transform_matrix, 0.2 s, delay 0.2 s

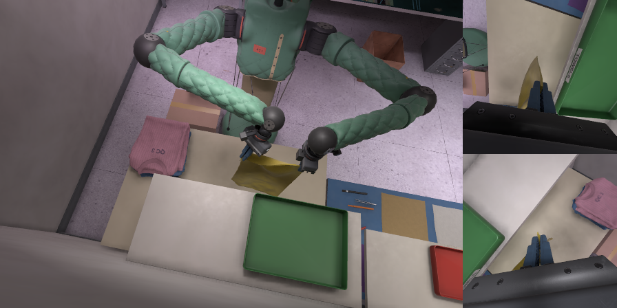R 791 -16 525, 39 -32 -87, -64 -77 0, 4. L 792 212 528, 10 -1 -99, 99 1 10, 3. Camera 1160 -26 1434, -38 -4 -93, -20 98 4
right matrix: 0.669 -0.636 0.386 0.791 -0.550 -0.772 -0.319 -0.016 0.500 0.001 -0.866 0.525; gripper: 0.004
left matrix: -0.010 0.995 0.101 0.792 1.000 0.011 -0.009 0.212 -0.010 0.101 -0.995 0.528; gripper: 0.003

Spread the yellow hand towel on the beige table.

right matrix: 0.668 -0.638 0.384 0.800 -0.552 -0.770 -0.319 -0.016 0.500 0.001 -0.866 0.518; gripper: 0.000
left matrix: -0.010 0.994 0.109 0.800 1.000 0.010 -0.001 0.212 -0.002 0.109 -0.994 0.524; gripper: 0.000
